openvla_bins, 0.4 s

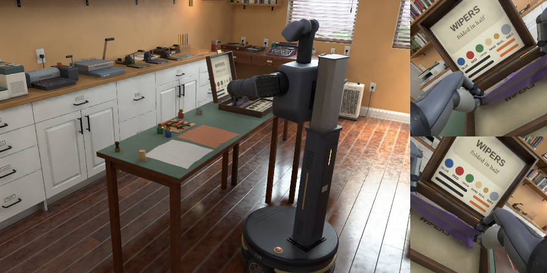R 298 -294 2585, -42 79 45, -78 -57 26, 0, tips 15 37 125, 24 49 125, 5 48 126, -10 43 56, -22 42 51. L 196 -238 2431, -31 73 61, 75 58 -31, 0, tips 13 -38 125, 25 -45 124, 7 -49 126, -10 -43 56, -22 -42 51. Base. Camera 1510, 3 -93 -37

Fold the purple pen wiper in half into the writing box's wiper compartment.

140 146 127 126 129 127 0 128 128 128 128 128 128 128 128 128 128 128 128 128 128 128 140 146 126 126 128 127 0 128 128 128 128 128 128 128 128 128 128 128 128 128 128 128 128 128 128
